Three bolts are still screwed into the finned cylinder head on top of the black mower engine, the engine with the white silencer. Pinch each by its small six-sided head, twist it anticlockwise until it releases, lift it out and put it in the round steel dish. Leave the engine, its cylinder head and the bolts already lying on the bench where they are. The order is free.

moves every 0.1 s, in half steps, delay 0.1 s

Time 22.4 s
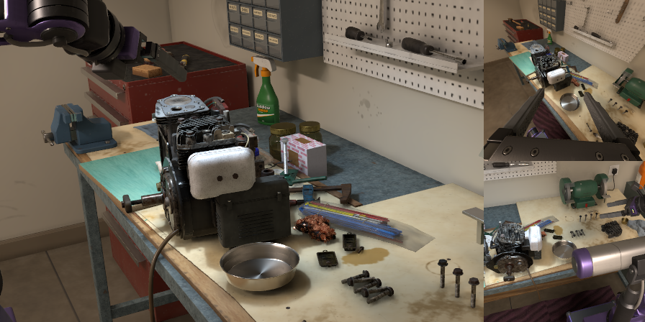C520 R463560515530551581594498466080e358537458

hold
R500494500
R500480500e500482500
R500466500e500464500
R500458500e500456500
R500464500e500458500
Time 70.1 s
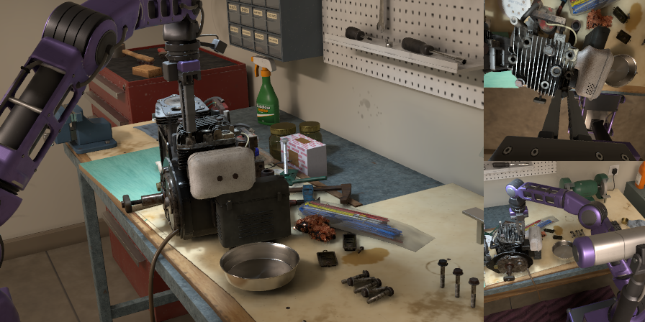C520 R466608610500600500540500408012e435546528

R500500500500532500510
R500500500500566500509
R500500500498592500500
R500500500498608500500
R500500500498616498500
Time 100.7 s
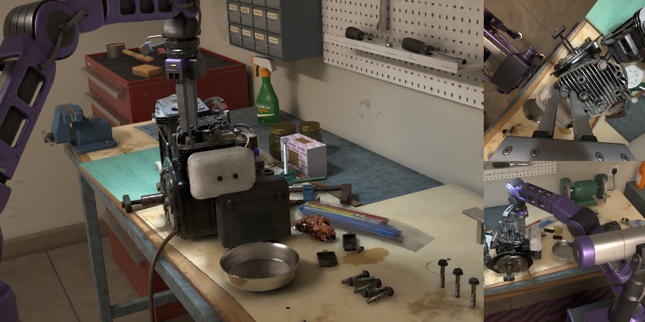C520 R466606610500600500556500583021e418544537

R500502500498618500500
R498500500500612498500
R500500500500582498500
R502500500500546500479
R502500500500508500500
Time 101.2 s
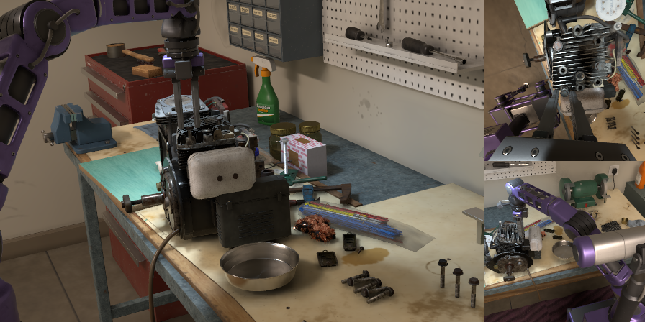C520 R466606610500600500600500499021e414545539

R500500500500476500500
R502500500500434500500
R502500500502400500500
R500500500502384500500
R500500500500382500500
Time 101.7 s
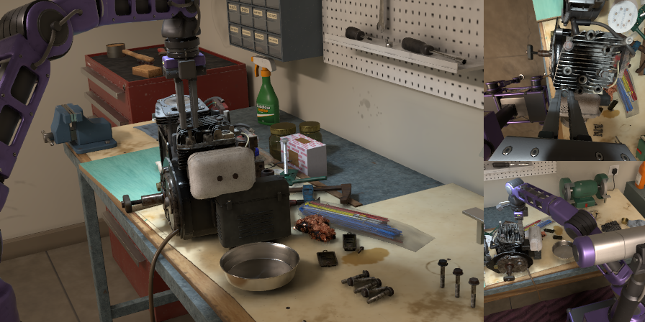C520 R466606610500600500594500535012e416545538

R500500500500382502500
R500500500502382502500
R500500500502382502500
R500500500500382502500
R500500500500382502500
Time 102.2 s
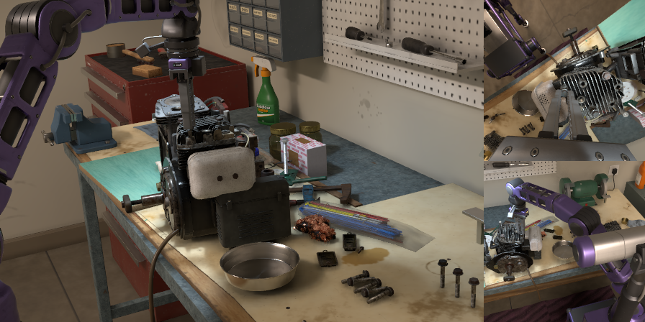C520 R466606610500600500511500599012e420544535

R500500500502382500500
R500500500502382500500
R500500500502382502500
R500500500500382502500
R500500498502382500500
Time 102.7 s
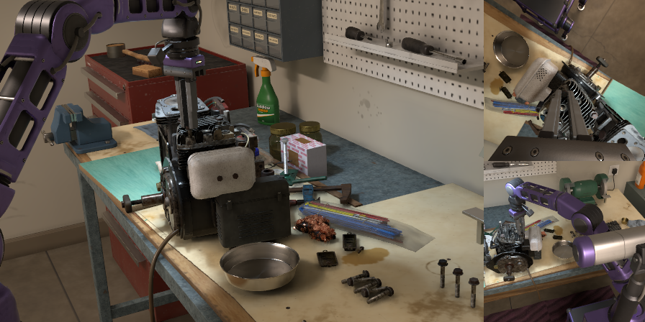C520 R466606610500600500423500564012e425544533

R500500498502382502500e509500493
R500500498500382502500
R500500498500382500500
R500500498502382500500
R500500498502382500500
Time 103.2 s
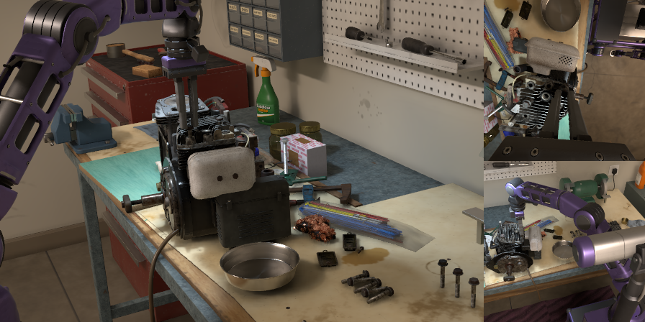C520 R466606610500600500413500451012e428544531

R500500498500382502500
R500500500500382502500
R500500500502386500500
R500500500502400500500
R500500500502420500500
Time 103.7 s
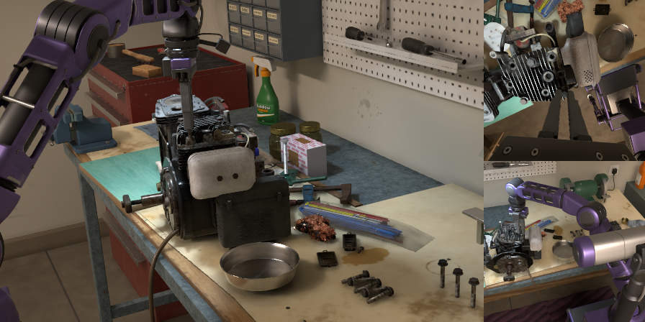C520 R466606610500600500503500400012e433545529

R500500500502452502500
hold
R500500500500498500500
hold
R500500500500506500510
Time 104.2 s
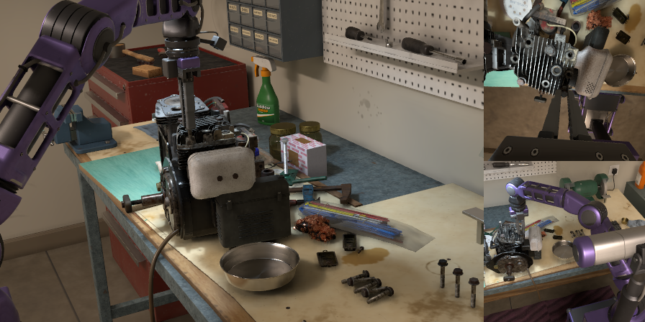C520 R466606610500600500541500409012e435545528

R500500500500532500509
R500500500500564500500
R500500500498592500500
R500500500498608500500
R500500500498616498500
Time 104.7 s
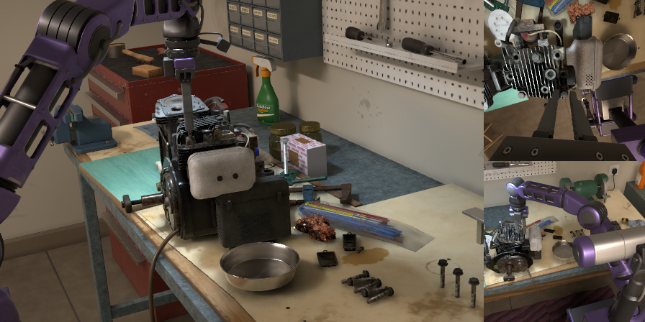C520 R466606610500600500499500400021e433545529

R500500500498618498500
R500500500498618500500
R500500500498618500500
R500500500498618500500
R500500500498618498500
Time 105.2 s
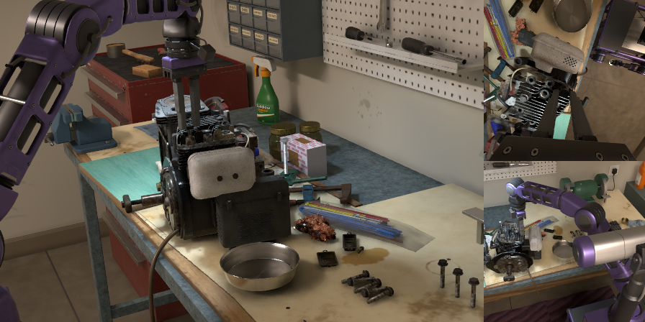C520 R466606610500600500411500455021e428544531

R502500500498618498500
R500500500500618500500
R500500500500618500500
R500500500498618500500
R500500500498618500500
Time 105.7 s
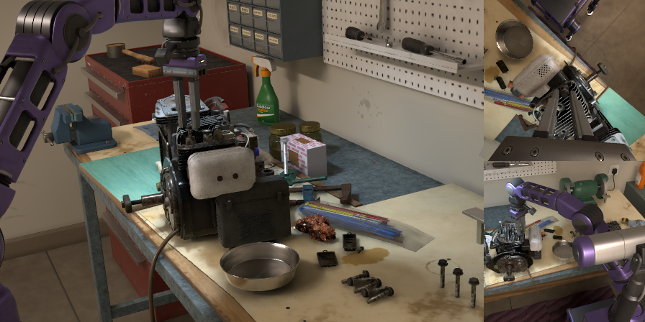C520 R466606610500600500419500559021e424543533

R502502500498618498500
R500500500498618498500
R500500500500618500500
R500500500500618500500
R500498500498618498500
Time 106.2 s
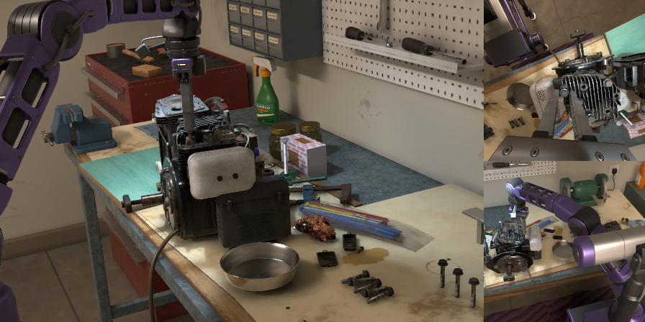C520 R466606610500600500516500599021e420544536

R500500500498618498500
R500500500500618498500
R500500500500618500500
R500500500500612500500
R500500500500582500500
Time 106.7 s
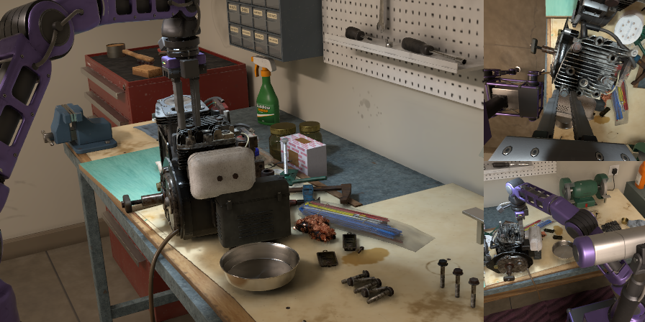C520 R466606610500600500595500531021e416545539

R500500500500546500479
R500502500498508500500
R502500500500476498500
R502500500500434500500
R502500500500400500500
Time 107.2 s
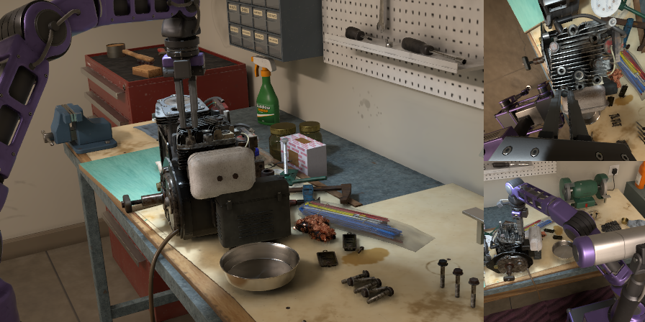C520 R466606610500600500600500500012e415545539

R500500500500384500500
R500500500502382502500
R500500500502382502500
R500500500502382502500
R500500500500382500500
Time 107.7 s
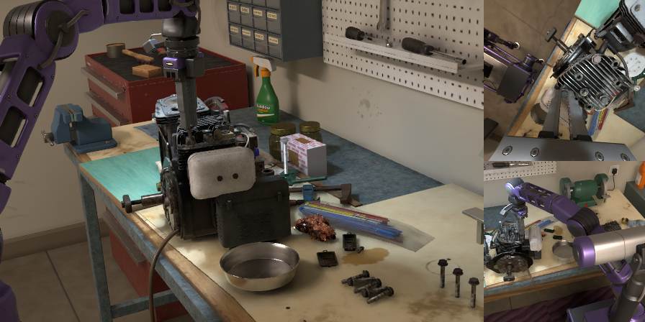C520 R466606610500600500553500585012e419544537

R500500500500382500500e508500495
R500500500502382502500
R500500500502382502500
R500500500502382502500
R500500500502382500500
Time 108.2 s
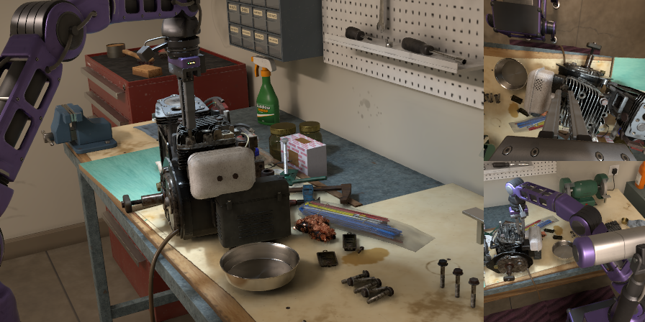C520 R466606610500600500458500591012e422544534

R500500500502382500500
R500500500500382500500
R500500500500382502500
R500500500502382502500
R500500500502382502500
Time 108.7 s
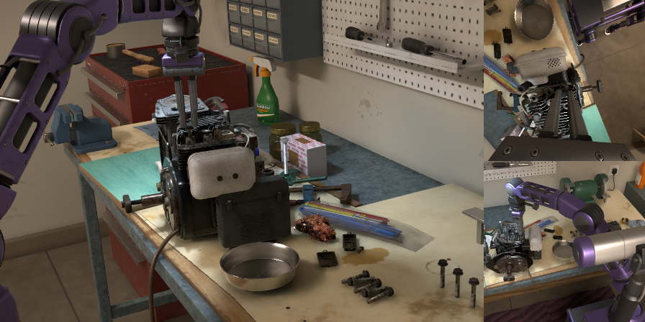C520 R466606610500600500400500493012e427544532

R500500500502382500500
R500500500502382500500
R500500500502382502500
R500500500502382502500
R500500500502386500500
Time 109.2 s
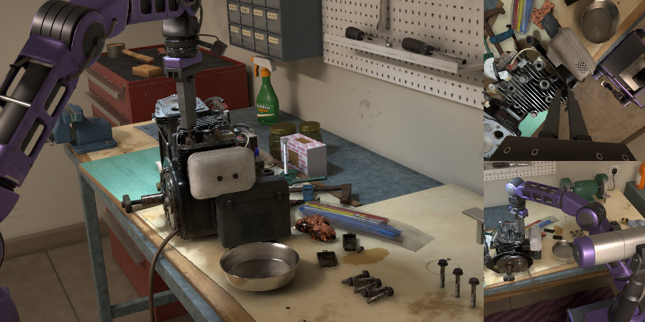C520 R466606610500600500461500408012e432545530

R500500500502400500500
R500500500502420500500
R500500500500452500500
hold
hold
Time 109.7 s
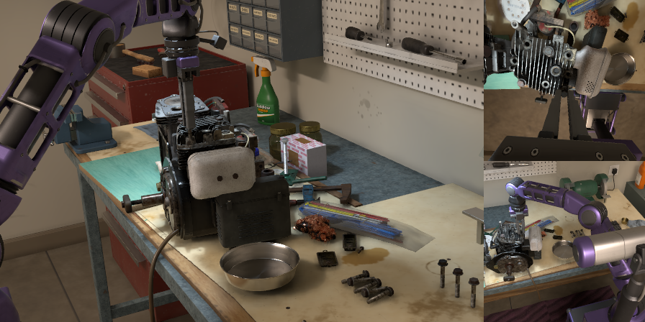C520 R466606610500600500537500407012e435546529

hold
R500500500500532500510
R500500500500566500509
R498500500500592500500
R500500500498610500500
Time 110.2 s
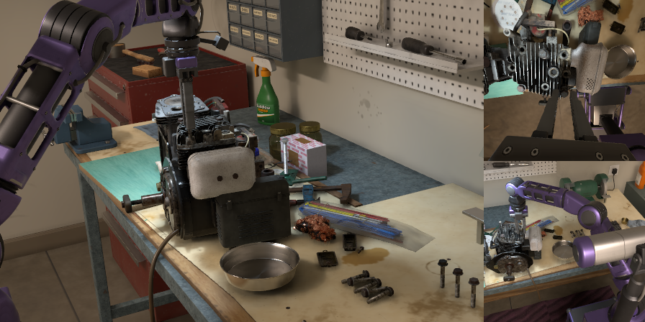C520 R466606610500600500518500402021e434545529

R500500500498616500500
R500502500498618500500
R500500500498618500500
R500500500498618498500
R500500500498618498500
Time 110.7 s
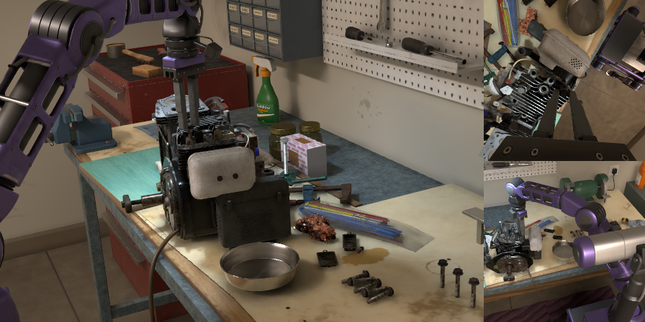C520 R466606610500600500423500436021e430544531

R500500500500618500500
R502500500500618500500
R500500500498618500500
R498500500498618500500
R502500500498618498500
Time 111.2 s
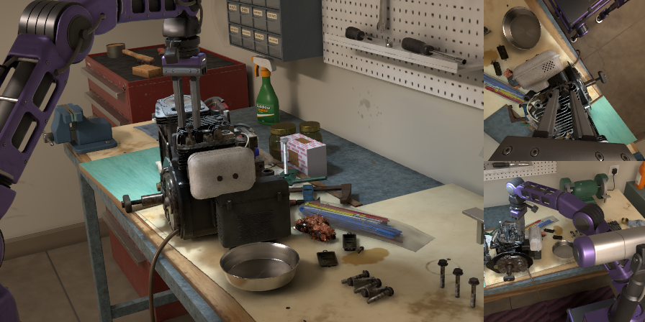C520 R466606610500600500408500540021e425544533

R502500500498618498500
R500500500498618500500
R500500500500618500500
R500500500500618498500
R500500500498618498500
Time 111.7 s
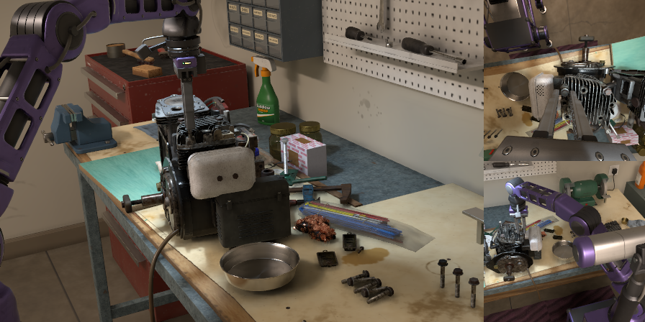C520 R466606610500600500493500600021e421544535

R500500500498618500500
R500500500500618500500
R500500500500618498500e477502512
R500500500500618498500
R500500502500612500500
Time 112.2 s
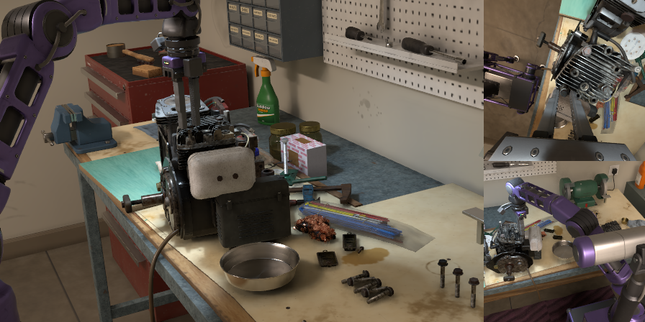C520 R466606610500600500586500551021e417545538

R500500500500582500500
R500502500498546500479
R500500498498508500500
R500500500500476500500
R502500500502434500500
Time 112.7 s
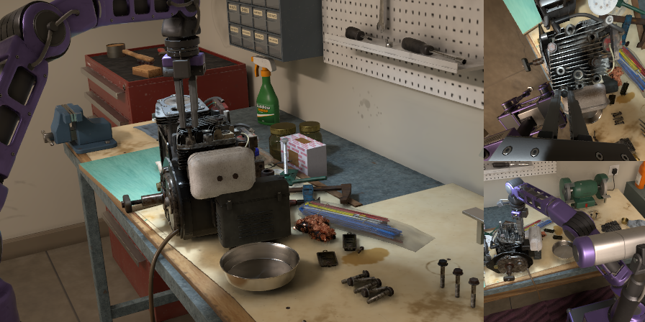C520 R466606610500600500600500493012e414546540

R502500500502400500500
R502500500500386500500
R500500500500382500500
R500500500502382502500
R500500500502382502500
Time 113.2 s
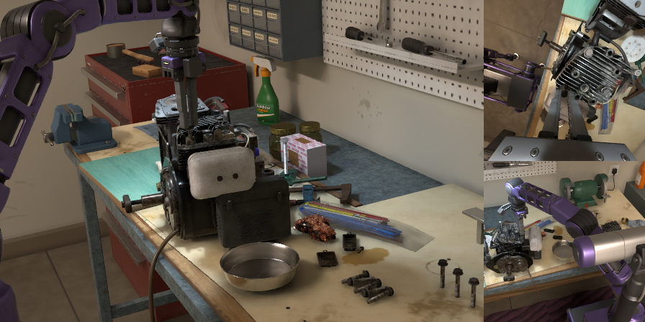C520 R466606610501600500570500572012e417544537

R500500500500382502500
R500500500500382502500
R500500500502382502500
R500500500502382500500
R500500500502382500500
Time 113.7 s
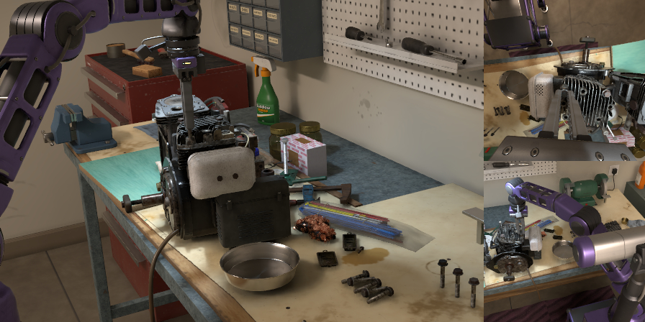C520 R466606610500600500468500595012e422544535

R500500500502382502500
R500500500500382502500
R500500500502382500500
R500500500502382500500
R500500500502382502500
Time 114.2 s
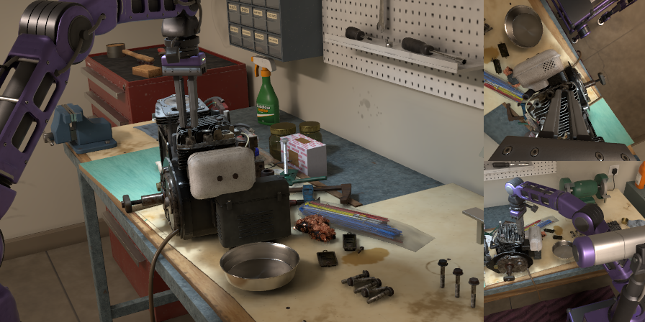C520 R466606610500600500401500515012e426544532

R500500500500382502500
R500500500502382500500
R500500500502382500500
R500500500502382502500
R500498500502382502500
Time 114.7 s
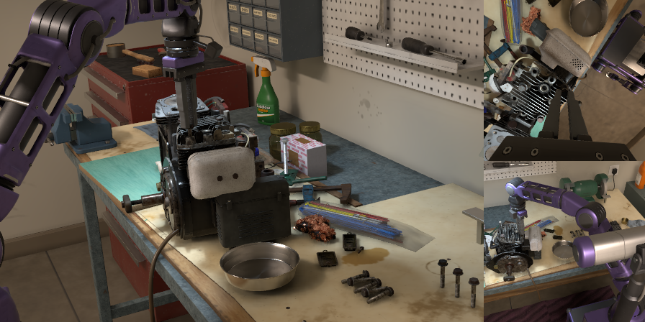C520 R466606610500600500442500419012e431544530

R500498500502384500500
R500498500502400500500
R500498500502420500500
R500498500502454500500
R500498500500484500500
